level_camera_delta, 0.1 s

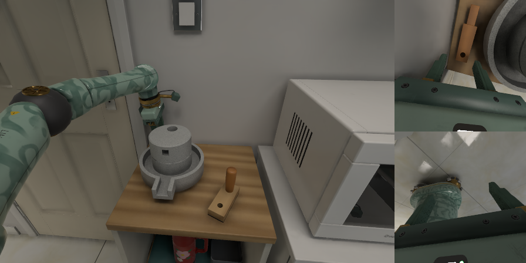R 392 625 -9, -12 97 -19, 85 0 -53, 110. L -139 363 611, 11 99 13, -7 13 -99, 53. Base. Head 32 30. Camera 1231, 0 51 86, 100 0 0

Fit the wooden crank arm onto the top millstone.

R500500500 L500504500 B500500500
